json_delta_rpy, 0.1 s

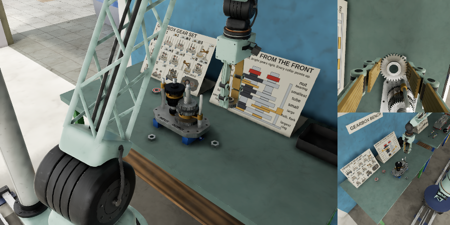R 708 114 216, 1 -1 -100, -100 -1 -1, 60. Camera -160 -394 798, 61 57 -55, 69 -73 0

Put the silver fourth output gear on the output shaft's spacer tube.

{"arm": {"position": {"x": -5.7, "y": 19.5, "z": 12.8}, "grip": 0.29}}
